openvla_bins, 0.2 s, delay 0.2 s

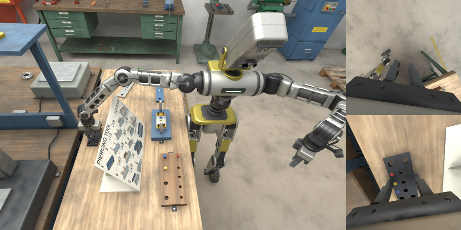R -467 126 1096, -5 69 72, 100 -1 8, 58. L 518 198 783, -5 69 73, -67 52 -53, 29. Base. Camera 921, 5 -68 -73

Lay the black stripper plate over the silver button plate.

129 122 122 128 128 128 110 128 128 128 128 128 128 66 128 128 128
